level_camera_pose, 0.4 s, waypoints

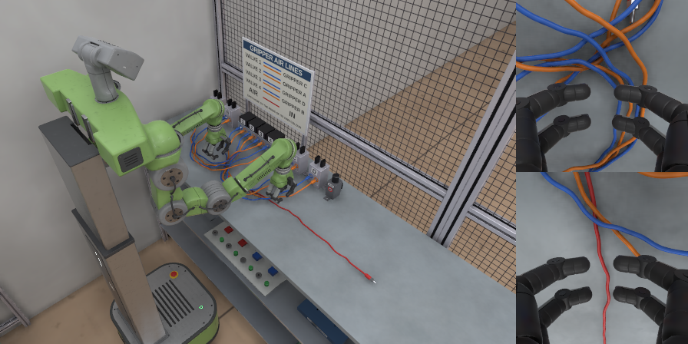R 102 1153 1096, 0 100 0, 73 0 68, 22, tips 18 -19 130, 18 19 131, -18 19 131, -18 -19 131. L -181 1159 1370, 0 100 -1, -70 0 -72, 22, tips 18 19 131, 18 -19 131, -18 -19 131, -18 19 131. Base. Camera 1217, 0 68 73, 100 -1 0
R525788524500600500573500568022t500500500i500500500m500500500r500500500 L455790592500600499430500428022t500500500i500500500m500500500r500500500 B500500500

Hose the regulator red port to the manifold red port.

R526788524500600500573500568022 L455790592500600500430500428022m500500499 B500419499
